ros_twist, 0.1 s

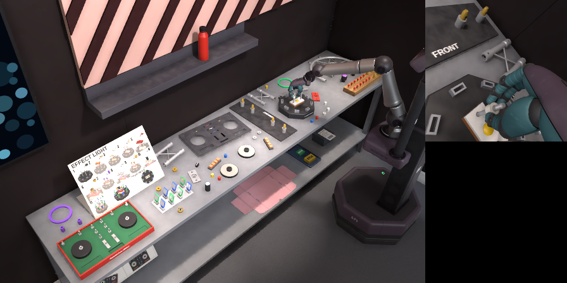R 610 236 116, 0 0 -100, 94 35 0, 9, tips 14 35 124, 23 59 125, 6 59 125, -10 43 56, -22 42 51. Base. Camera -594 1987 1588, 56 -49 -67, -67 -74 -1

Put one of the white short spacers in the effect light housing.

twist: {linear: {x: 0.004, y: 0.001, z: -0.092}, angular: {x: 0.02, y: 0.06, z: 0.00}}
gripper: {position: 0.000}
thumb: {thumb_x: 0.000, thumb_y: 0.000, thumb_z: 0.000}
index: {index_x: 0.000, index_y: 0.000, index_z: 0.000}
middle: {middle_x: 0.000, middle_y: 0.000, middle_z: 0.000}
ring: {ring_x: 0.000, ring_y: 0.000, ring_z: 0.000}
little: {little_x: 0.000, little_y: 0.000, little_z: 0.000}
cmd_vel: {linear: {x: 0.000, y: 0.000}, angular: {z: 0.00}}
